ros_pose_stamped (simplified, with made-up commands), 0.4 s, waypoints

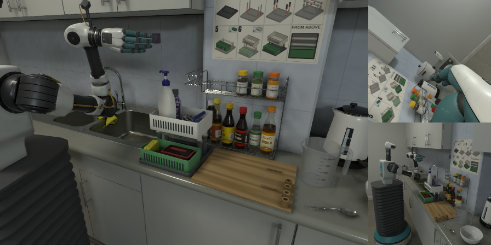R 311 -399 1345, 73 -67 -10, -68 -73 -3, 96, tips 15 -14 122, 21 104 125, 4 108 124, -12 109 121, -28 107 101. Base. Camera -498 -775 1376, 89 25 -38, 26 -96 -1
pose: {position: {x: 0.3108, y: -0.3994, z: 1.3452}, orientation: {x: 0.686, y: -0.279, z: 0.630, w: 0.235}}
gripper: {position: 0.0960}
thumb: {thumb_x: 0.0148, thumb_y: -0.0141, thumb_z: 0.1221}
index: {index_x: 0.0207, index_y: 0.1040, index_z: 0.1247}
middle: {middle_x: 0.0042, middle_y: 0.1084, middle_z: 0.1244}
ring: {ring_x: -0.0122, ring_y: 0.1088, ring_z: 0.1210}
little: {little_x: -0.0277, little_y: 0.1065, little_z: 0.1007}
base: {forward: 0.0000, left: 0.0000, turn_left: 0.000}

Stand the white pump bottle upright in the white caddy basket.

pose: {position: {x: 0.3042, y: -0.3955, z: 1.3615}, orientation: {x: 0.686, y: -0.274, z: 0.627, w: 0.247}}
thumb: {thumb_x: 0.0156, thumb_y: -0.0137, thumb_z: 0.1215}
index: {index_x: 0.0208, index_y: 0.1081, index_z: 0.1227}
middle: {middle_x: 0.0042, middle_y: 0.1087, middle_z: 0.1243}
ring: {ring_x: -0.0122, ring_y: 0.1094, ring_z: 0.1202}
little: {little_x: -0.0276, little_y: 0.1068, little_z: 0.1011}
